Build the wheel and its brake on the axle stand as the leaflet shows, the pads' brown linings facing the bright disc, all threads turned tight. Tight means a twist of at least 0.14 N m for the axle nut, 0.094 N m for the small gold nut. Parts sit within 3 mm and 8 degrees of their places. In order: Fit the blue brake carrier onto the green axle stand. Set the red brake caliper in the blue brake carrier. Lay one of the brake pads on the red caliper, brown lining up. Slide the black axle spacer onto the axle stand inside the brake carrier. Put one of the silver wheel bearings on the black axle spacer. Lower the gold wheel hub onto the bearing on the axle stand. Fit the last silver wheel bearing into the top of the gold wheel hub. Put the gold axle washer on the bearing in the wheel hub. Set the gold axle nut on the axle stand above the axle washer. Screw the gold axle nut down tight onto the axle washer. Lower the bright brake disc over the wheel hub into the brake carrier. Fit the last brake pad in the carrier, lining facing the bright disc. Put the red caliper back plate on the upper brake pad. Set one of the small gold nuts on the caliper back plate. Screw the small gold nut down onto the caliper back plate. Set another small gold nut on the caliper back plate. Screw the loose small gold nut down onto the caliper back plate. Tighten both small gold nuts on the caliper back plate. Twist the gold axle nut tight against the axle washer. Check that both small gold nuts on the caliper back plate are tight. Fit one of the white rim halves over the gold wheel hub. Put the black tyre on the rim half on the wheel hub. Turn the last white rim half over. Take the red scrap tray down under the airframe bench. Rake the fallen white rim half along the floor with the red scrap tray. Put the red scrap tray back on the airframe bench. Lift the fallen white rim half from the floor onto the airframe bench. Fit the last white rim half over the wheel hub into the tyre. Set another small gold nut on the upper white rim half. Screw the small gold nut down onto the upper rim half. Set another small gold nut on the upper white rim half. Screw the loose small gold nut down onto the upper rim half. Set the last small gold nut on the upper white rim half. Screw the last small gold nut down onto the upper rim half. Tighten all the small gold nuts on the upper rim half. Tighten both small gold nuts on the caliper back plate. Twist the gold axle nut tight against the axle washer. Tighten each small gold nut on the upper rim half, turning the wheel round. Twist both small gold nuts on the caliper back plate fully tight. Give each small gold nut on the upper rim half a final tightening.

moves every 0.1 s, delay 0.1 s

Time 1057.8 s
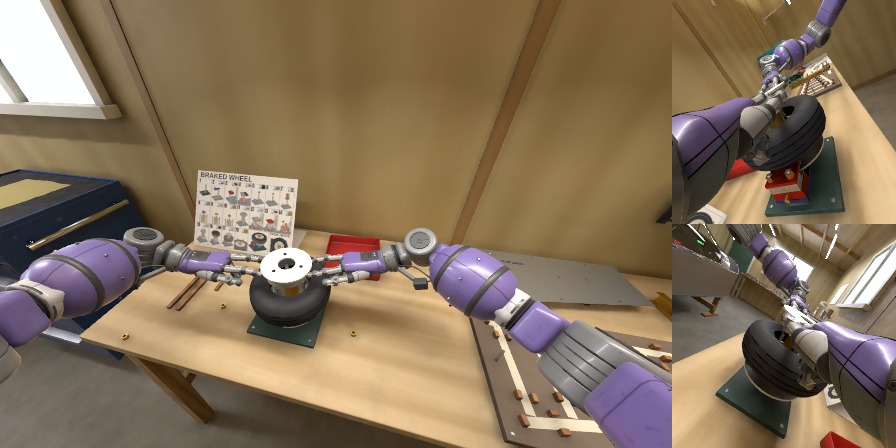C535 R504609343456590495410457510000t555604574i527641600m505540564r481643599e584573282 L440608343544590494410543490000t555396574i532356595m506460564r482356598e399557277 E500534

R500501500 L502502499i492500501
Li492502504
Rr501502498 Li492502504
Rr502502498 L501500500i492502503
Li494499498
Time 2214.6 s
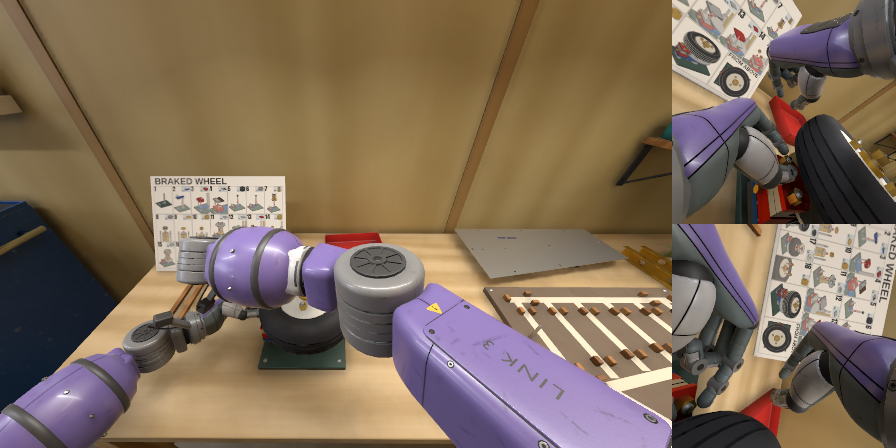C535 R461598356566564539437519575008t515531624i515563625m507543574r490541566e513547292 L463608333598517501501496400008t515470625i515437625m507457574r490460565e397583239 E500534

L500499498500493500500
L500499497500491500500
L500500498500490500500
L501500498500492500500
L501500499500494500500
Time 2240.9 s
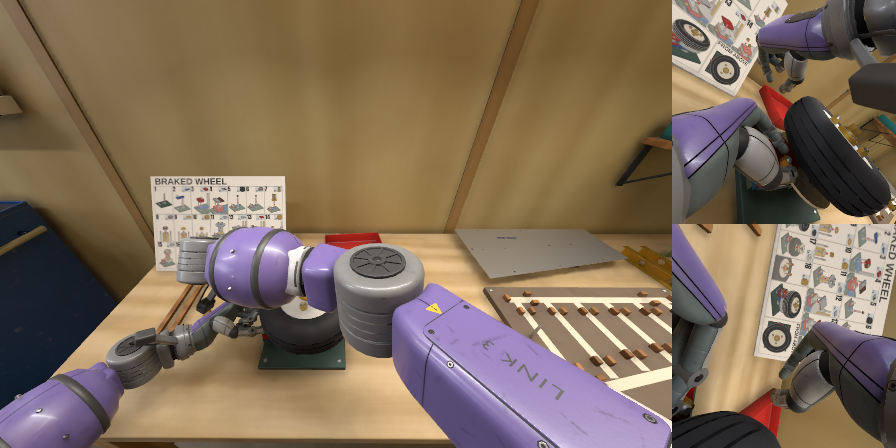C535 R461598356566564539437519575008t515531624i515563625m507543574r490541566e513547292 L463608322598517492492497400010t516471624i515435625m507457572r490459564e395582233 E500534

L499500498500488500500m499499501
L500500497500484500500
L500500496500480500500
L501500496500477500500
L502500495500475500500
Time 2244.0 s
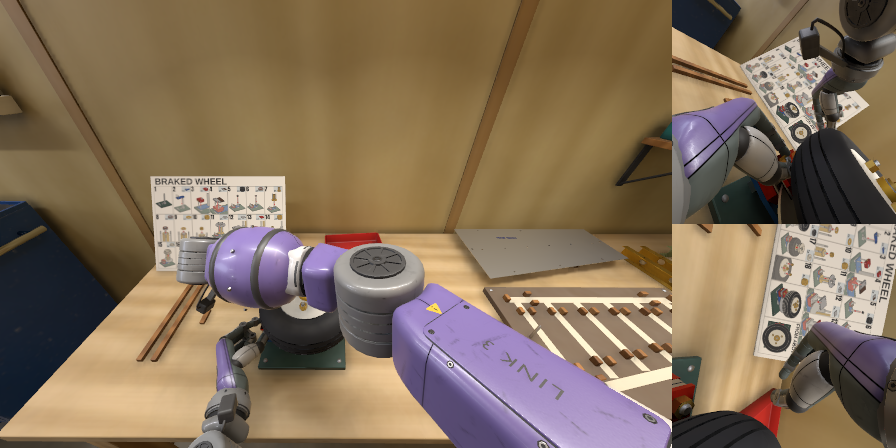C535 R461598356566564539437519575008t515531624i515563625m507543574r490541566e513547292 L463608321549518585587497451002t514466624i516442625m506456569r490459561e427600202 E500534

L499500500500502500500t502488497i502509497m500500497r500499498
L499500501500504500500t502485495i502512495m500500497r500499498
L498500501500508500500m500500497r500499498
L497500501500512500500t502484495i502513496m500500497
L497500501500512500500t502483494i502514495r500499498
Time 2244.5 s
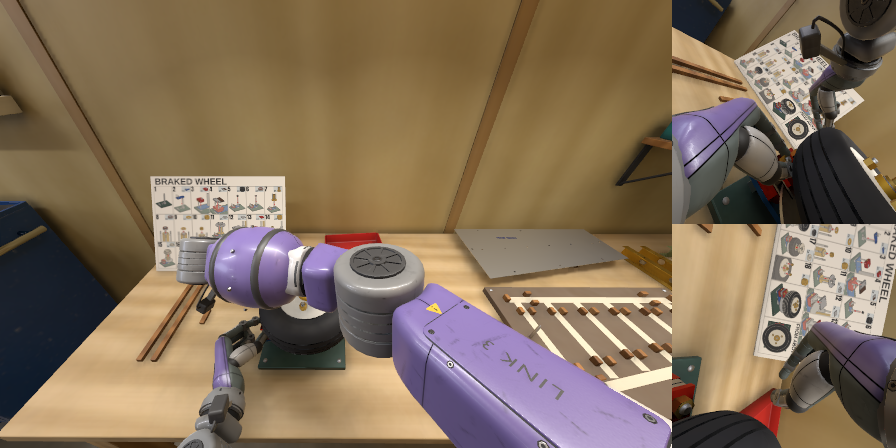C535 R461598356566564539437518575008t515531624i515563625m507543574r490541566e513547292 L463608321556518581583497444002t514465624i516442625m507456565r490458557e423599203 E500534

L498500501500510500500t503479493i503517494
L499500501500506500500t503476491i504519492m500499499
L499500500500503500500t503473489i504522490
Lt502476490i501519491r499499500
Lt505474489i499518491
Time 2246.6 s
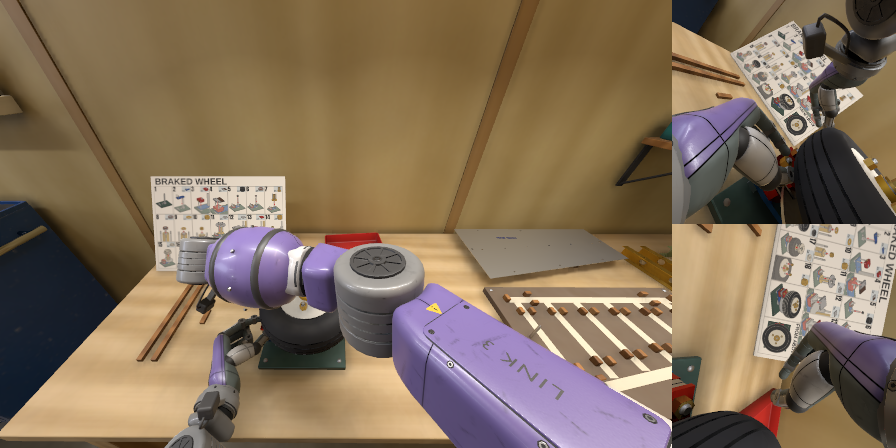C535 R461598356566564539437518575008t515531624i515563625m507543574r490541566e513547292 L463608321558518580581493442008t513470624i517440624m507455563r490457556e418597205 E500534

L502500500500491500500
L501500500500492500500
L501500500500495500500t497500501
hold
Lt497500500
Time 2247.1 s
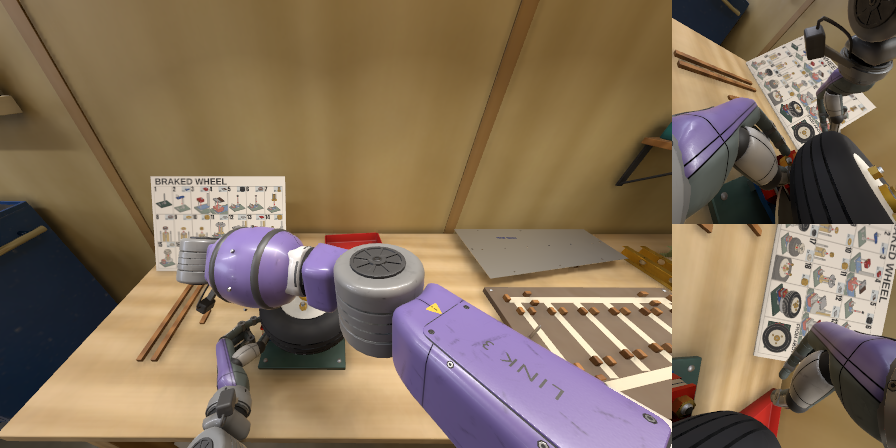C535 R461598356566564539437519575008t515531624i515563625m507543574r490541566e513547292 L463608321548518586588492453008t513470624i517440624m507455563r490457556e427601203 E500534

hold
hold
Lt498503500i499497501m500501504r500501504
Lt499504500i498496501m500502507r500502506
L500501501t500504500i499496501m500500505r500502506
Lt500504500m500500502r500501505
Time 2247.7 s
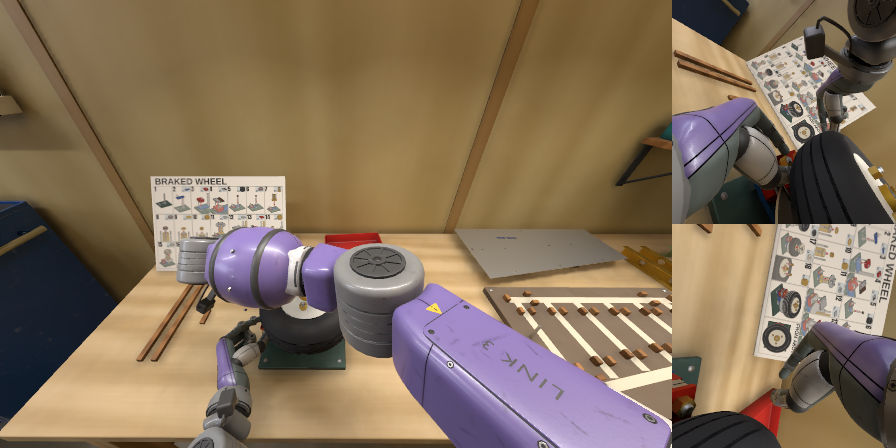C535 R461598356566564539437519575008t515531624i515563625m507543574r490541566e513547292 L463608321548518586588492453009t513470624i516437625m507456568r490459561e427601203 E500534

Lt501504501i500498500m500500502r500500504
Li499499500m499499503
Lm499499503
Lm500500502
Lt501502500m500500502
hold
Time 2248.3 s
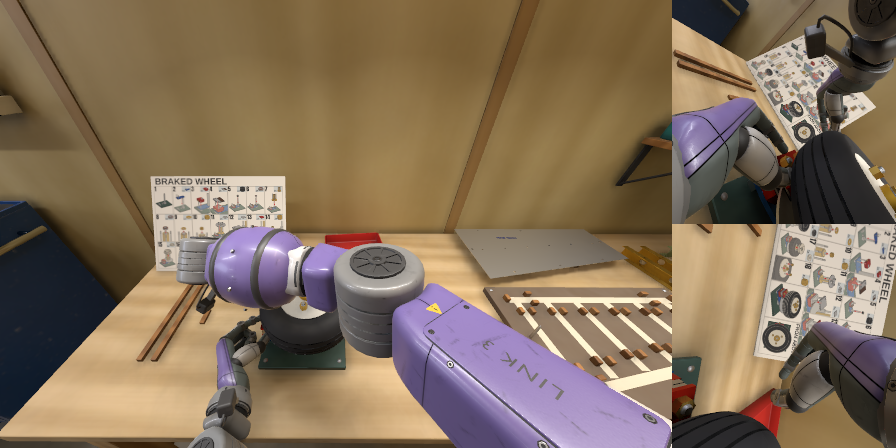C535 R461598356566564539437519575008t515531624i515563625m507543574r490541566e513547292 L463608321548518586588492453013t514472624i515434626m506456572r490460565e427601203 E500534

Lm500500502
L500499500t501497499i500503499m500501502
L500499500500499500500t502492498i501508498m500501500r500500499
Lt502488497i502512497m500500497r500500497
L500499500m500500497
Lt502491498i501506498m500500497r500500497
Lt502495499i500502499m500500497r500500497
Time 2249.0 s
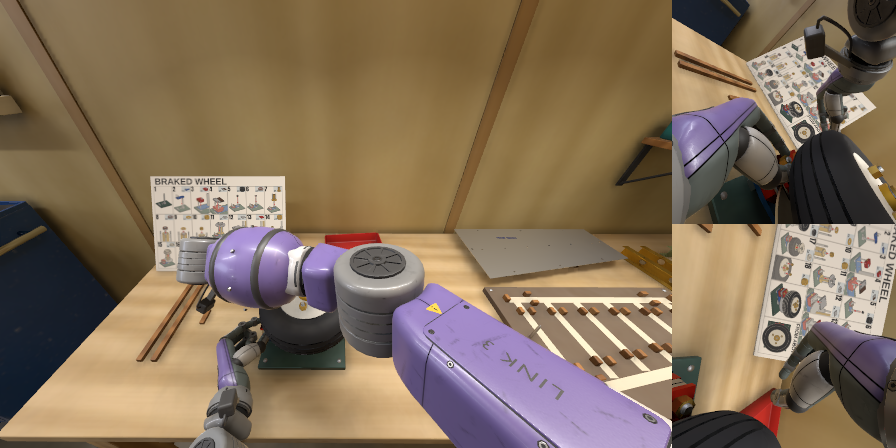C535 R461598356566564539437519575008t515531624i515563625m507543574r490541566e513547292 L463608321547518586588492454003t514467623i516443624m506456571r490459563e427601203 E500534

Lt502499500i500498500m500500497
Lt502497500i500499501m500500497r500499497
Lt502495499i500502500m500500497
Lt502493498i500504499m500500497r500499498
Lt502492498i500505498m500500497r500499498
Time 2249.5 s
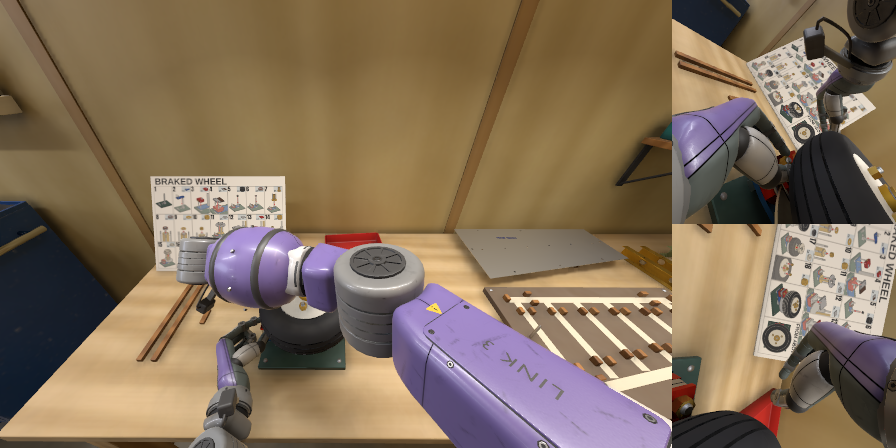C535 R461598356566564539437519575008t515531624i515563625m507543574r490541566e513547292 L463608321547518586588492454004t513467624i516442624m506456567r490459559e427601203 E500534

Lt503491498i501506498
Lt503489497i501507498m500499498r499499498
hold
L499500501499501500500t503483494i502513495
L499500501499503500500t504481493i503514494
L499500501500506500500t504479492i503516493
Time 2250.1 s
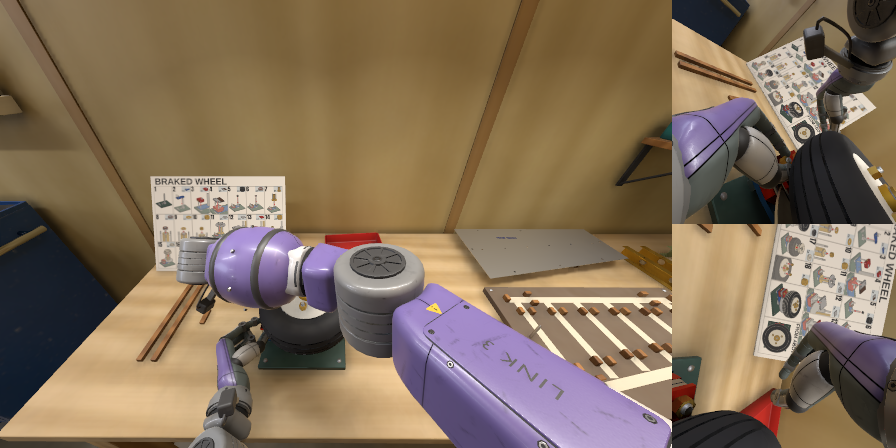C535 R461598356566564539437518575008t515531624i515563625m507543574r490541566e513547292 L463608321547518586588492453003t513467623i516444624m507455563r489457556e427601203 E500534

L498500501500509500500
L498501501500510500500t503483495i502513495
L498501501500508500500t503480493i502515494
L499500500500505500500t503479492i502516493
Lt502485495i501510496m500500499
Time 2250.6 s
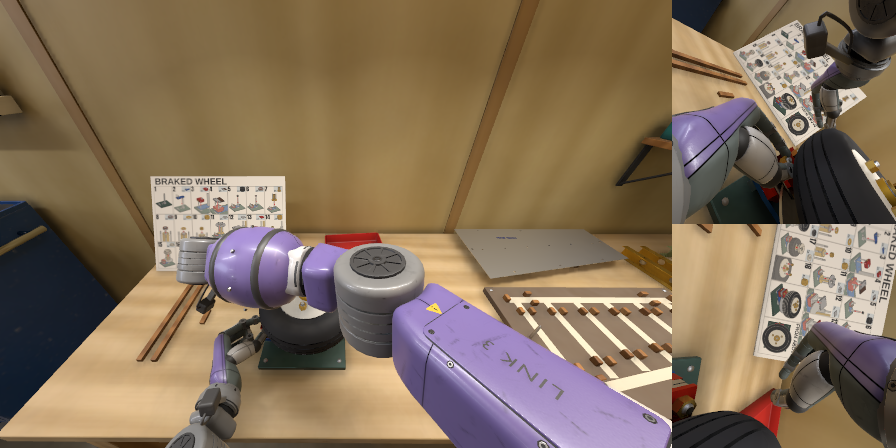C535 R461598356566564539437519575008t515531624i515563625m507543574r490541566e513547292 L463608322559518579581492442002t514467624i517444624m507455563r489457556e418597205 E500534

Lt501487496i501508497
Lt501491498i501504499
hold
L500501500500501500500t501489497i501507498
L499501500500503500500t502488496i501508497
L499501501500506500500t501487496i501510497
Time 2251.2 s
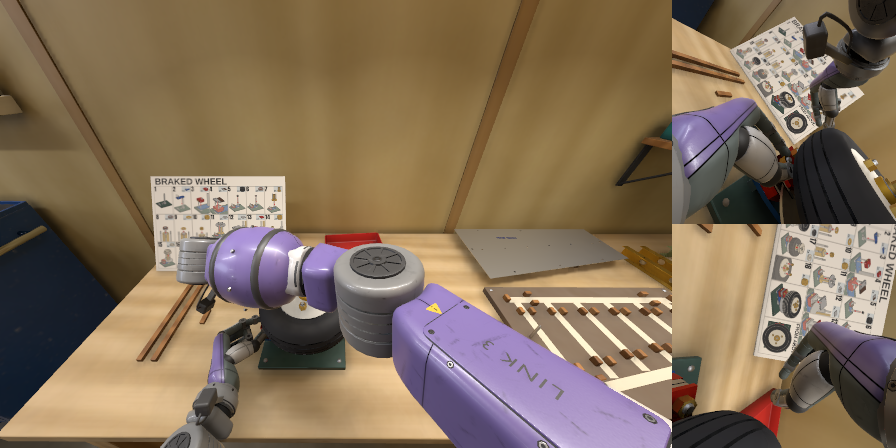C535 R461598356566564539437519575008t515531624i515563625m507543574r490541566e513547292 L463608321560518578580492440003t514466624i516443624m507455562r489457556e416597206 E500534

L499501501500508500500
L499501501500508500500t501484495i502512496
L499501501500507500500t502481493i503515494
L499501501500505500500t502478492i503517493
Lt502475490i503519491
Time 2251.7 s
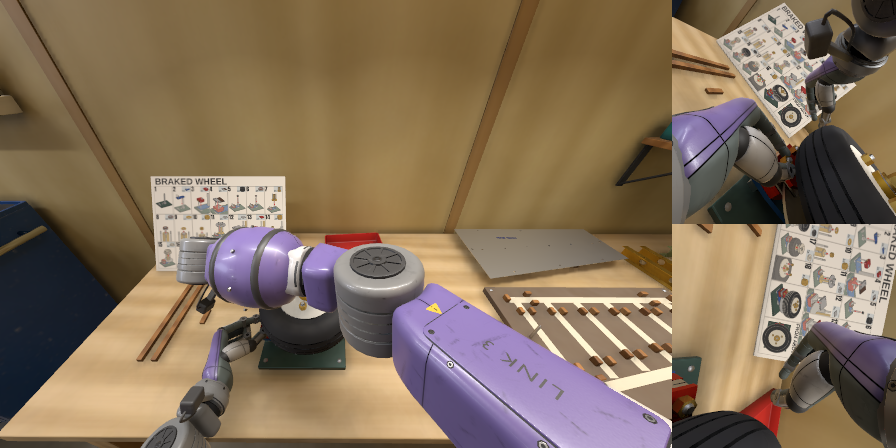C535 R461598356566564539437519575008t515531624i515563625m507543574r490541566e513547292 L462608322569518570572492431003t515467624i516443624m507455562r489457556e409593208 E500534

Lt501483494i502512496
Lt501481493i502514495
Lt501483494i501511496
Lt500484495
L500500500500501500500t501481493i502515494
L500500500500503500500t501478491i502518492
L500501501500504500500t501479492i502516493
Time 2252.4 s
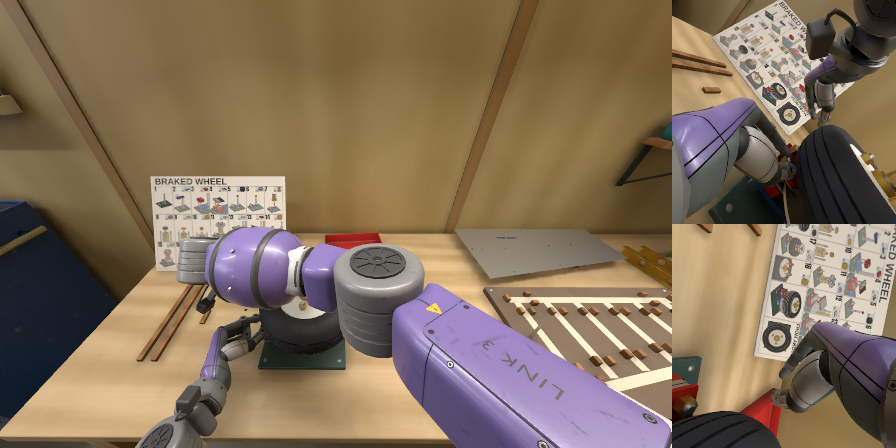C535 R461598356566564539437519575008t515531624i515563625m507543574r490541566e513547292 L462608322570518569571492430003t515467624i517443625m507455562r489457556e408592208 E500534

L500501501499504500500t501484495i502512496
L500501500499503500500t501481493i502514494
L500501500500502500500t501477491i503517493
Lt502475490i504520491
Lt502472488i504523489
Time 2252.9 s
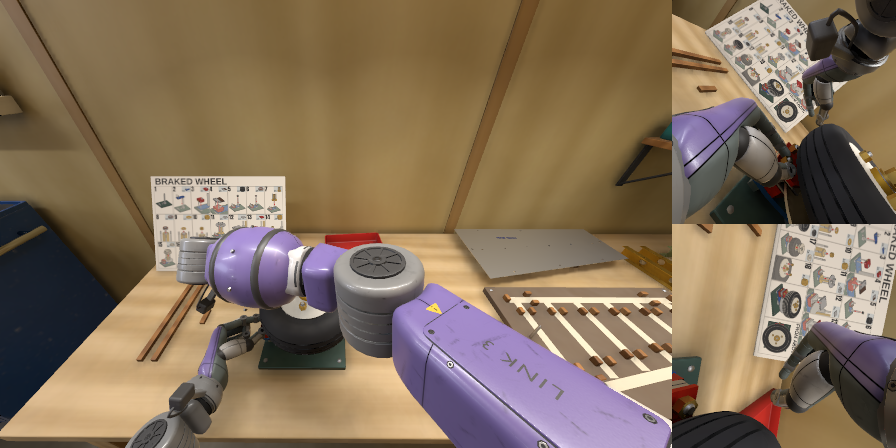C535 R461598356566564539437519575008t515531624i515563625m507543574r490541566e513547292 L462608322574518565567492426003t514467624i516444624m507455562r489457556e405590210 E500534

Lt503469486i505525487
hold
Lt501484495i501513495
Lt500501500i499500500
Lt500504501i500498500
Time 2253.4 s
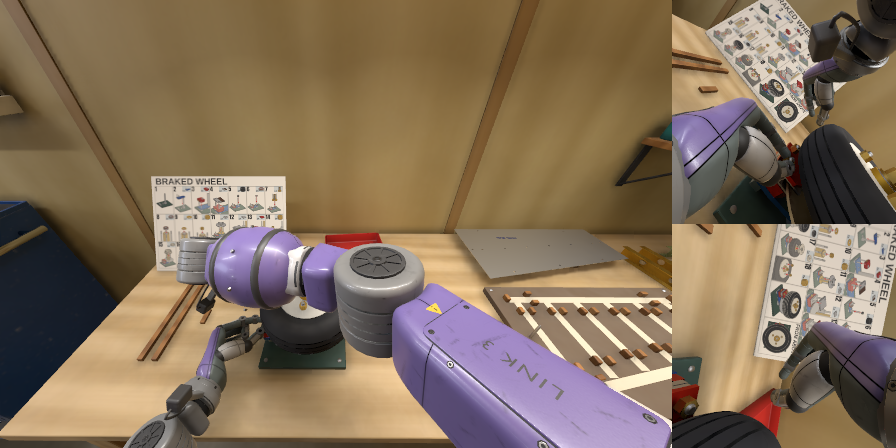C535 R461598356566564539437518575008t515531624i515563625m507543574r490541566e513547292 L462608321574518565567492426000t514463623i516444624m507455562r489457556e405590209 E500534

Lt500505501i500498500
Lt500504500i500498500
Lt500503500i500497500
Lt499503500
hold
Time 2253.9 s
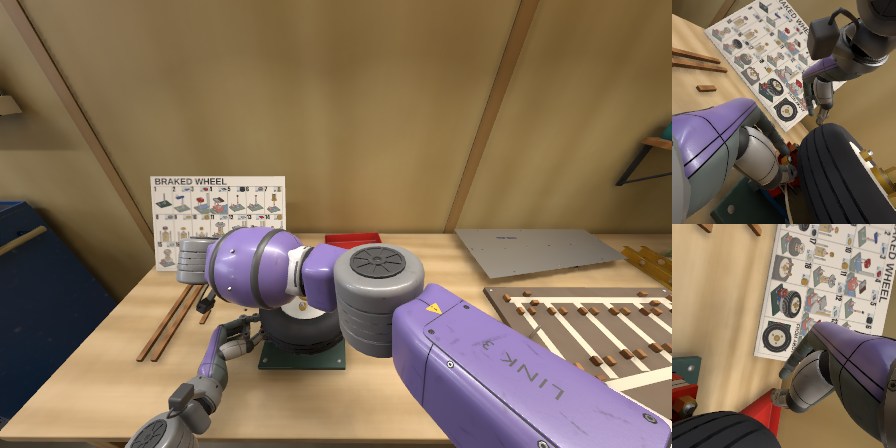C535 R461598356566564539437519575008t515531624i515563625m507543574r490541566e513547292 L462608322574518565566492426007t515470624i516441624m507455562r489457556e405590210 E500534

Lt499501500i499498500
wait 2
L500500500t501499500i499495501m500501511r501503510
Lt501494499i500500501r501503509
L500500500t501495499m500500506r500501504
Lt501495499i500503499m500500498r500499498
Lt500503501i499497501m499500502r500500502
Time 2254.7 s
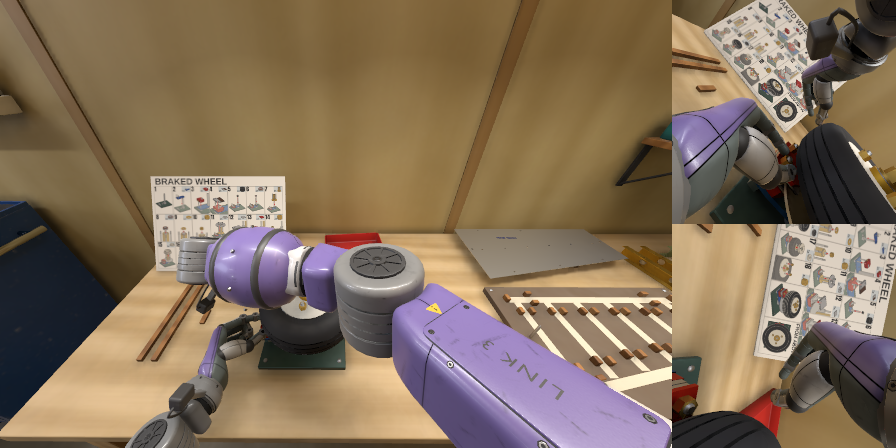C535 R461598356566564539437519575008t515531624i515563625m507543574r490541566e513547292 L462608322574518565567492426006t515468624i516438625m507456572r490460564e405590210 E500534

Lt500504501i499495501
Lt500506501i499493501m500501503
R500499500 L499499500t500503500i499494501m500500502
R500497500 L497499498t500501500m500500501
R500495500 L495499496
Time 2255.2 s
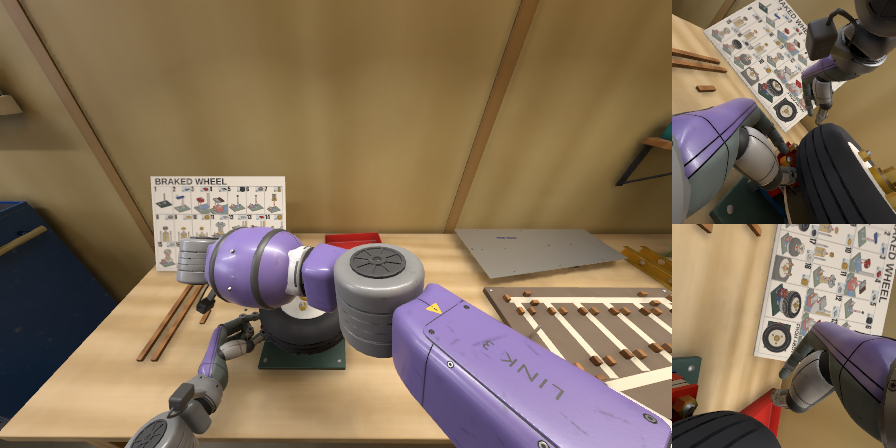C535 R461598356566564539437519575008t515531624i515563625m507543574r490541566e513547292 L462608322574518565567492426012t515472624i515435625m506457574r490460566e405590210 E500534

R500494500 L492498493t500499500
R500493500 L489497491i500501500
R500494500 L489497490i500502499
R500496500 L492498493
R500498500 L495499496
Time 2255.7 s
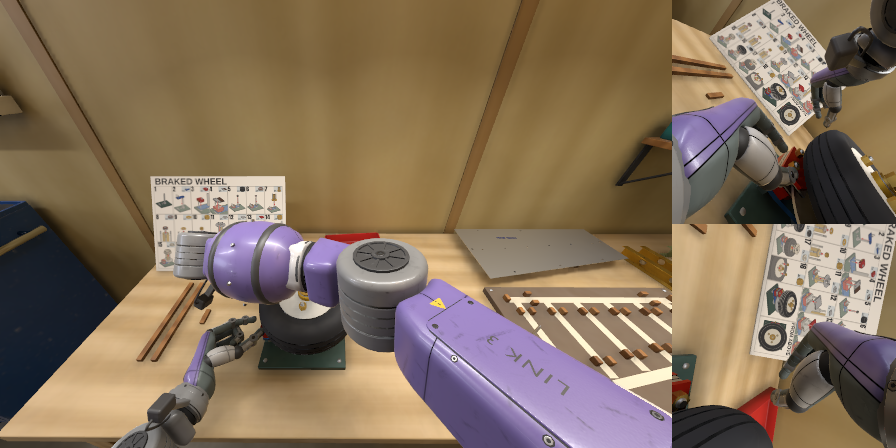C535 R461595356566564539437518575008t515531624i515563625m507543574r490541566e514546292 L458607318574518564566492426012t515472624i515433626m506457574r490460566e403587205 E500534

hold
hold
hold
R500499500 L500499500
Re501505502 L500498500e498502501
R500498500e503508505 Le495504502
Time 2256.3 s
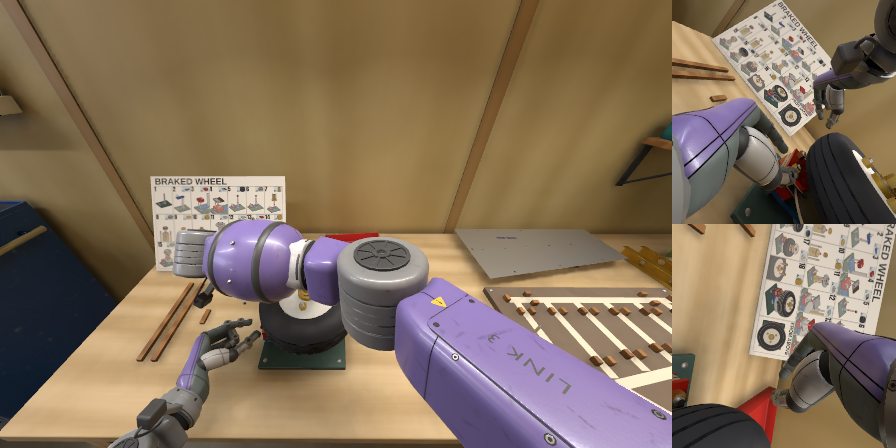C535 R461594356566564539437519575008t515531624i515563625m507543574r490541566e514545293 L457606317574518565566492426011t515472624i515434625m506457574r490460566e402586204 E500534

Re504509507 Le491506504
Re504508508 Le488506506
Re504510508 Le487507507
R500499501e503512508 Le486508508
Re503512508 Le486508508
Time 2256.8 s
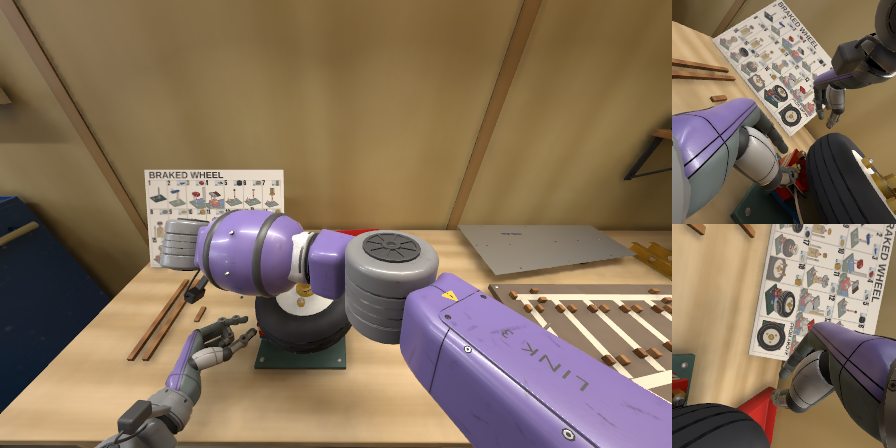C535 R461586353566564539437519575008t515531624i515563625m507543574r490541566e516543293 L456599314574518565567492426011t515472624i515434625m506457574r490460566e398581203 E500534

Re502512507 Le487508508
R500499500e502510506 L500499500e489507507
Re501509505 Le491507506
R500500500e500508503 L500500500e493506505
R500501500e500506502 L500501500e495505504
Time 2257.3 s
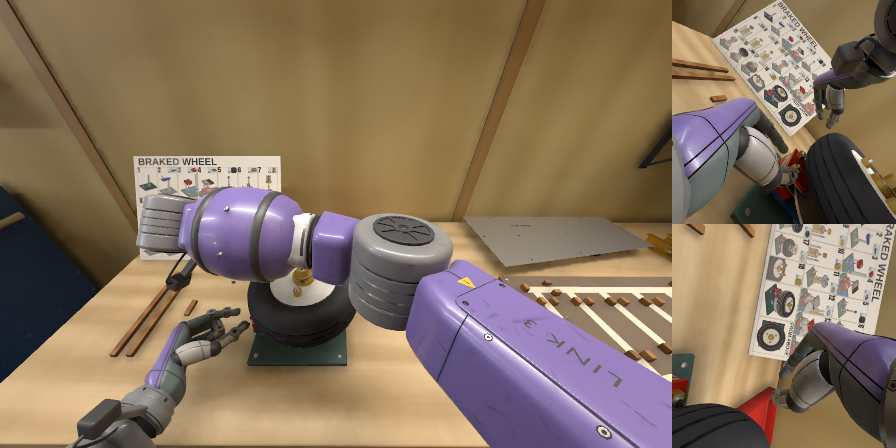C535 R461575350566564539437518575008t515531624i515563625m507543574r490541566e517537293 L456588311574518565567492426011t515472624i515434625m506457574r490460566e391574204 E500534

Re500504501
hold
hold
hold
hold
L500501502500502500500
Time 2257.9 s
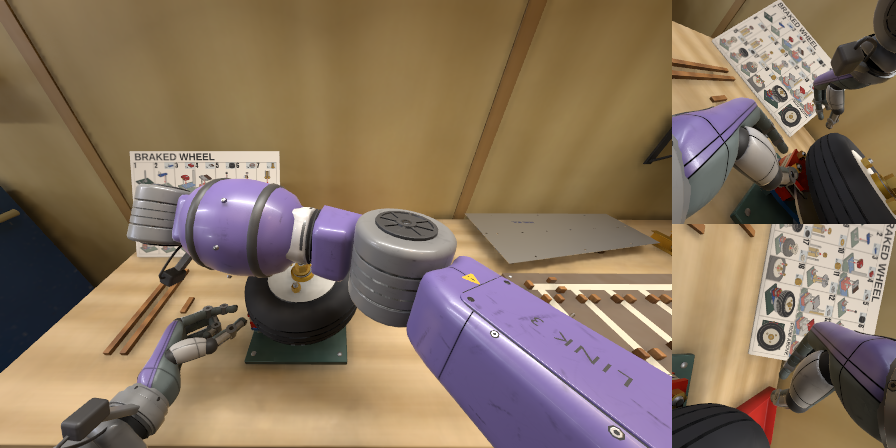C535 R461572349566564539437518575008t515531624i515563625m507543574r490541566e517536293 L456585310574518565567492426011t515472624i515434625m506457574r490460566e390572204 E500534

L497500510501510500500t500498500i500501500e485483515
L493499519503518501500t501493499i501505499m500500498r500500499e476471526
L492499523503523501500t500499500i500501500m500500499r500500501e479472529
L492499523503524501500t500495499i500505499m500500499r500500499e490488524
L492499523503524502500t499503501i499498501m500500501r500500501e500505521
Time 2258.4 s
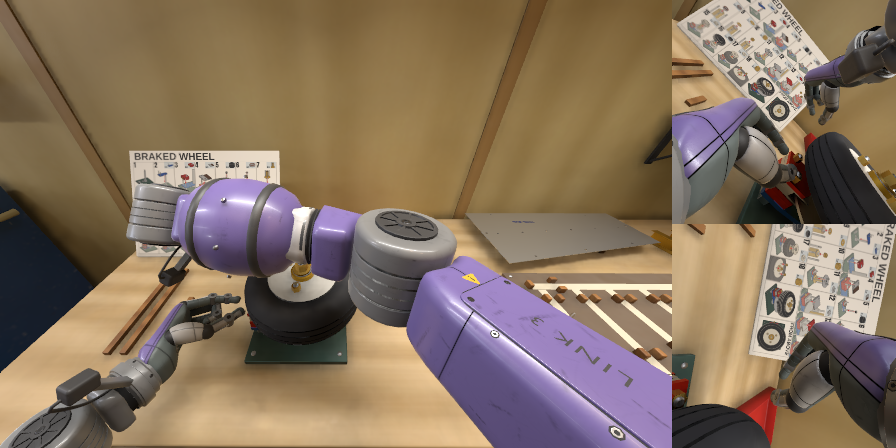C535 R461572349566564539437519575008t515531624i515563625m507543574r490541566e517536293 L455584316587517547549495413006t515468624i516437625m506457573r490460565e383563213 E500534

L492500522502523502500e506515523
L495499520502523501500e509518528
L499501517501523501500t500502500e510516533
L502500513501522500500e510512536
L505500511501522500500
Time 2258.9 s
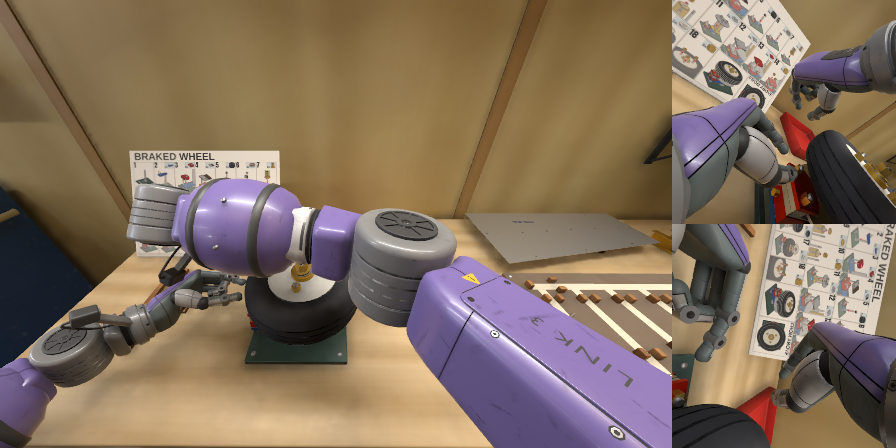C535 R461572349566564539437519575008t515531624i515563625m507543574r490541566e517536293 L453584325598517509509499400010t514470625i515436626m506457574r490460566e386570226 E500534

L506501510500522500500
L507501510500522501500
L509501508500522501500
L511502505500520500500
L510502503500516500500
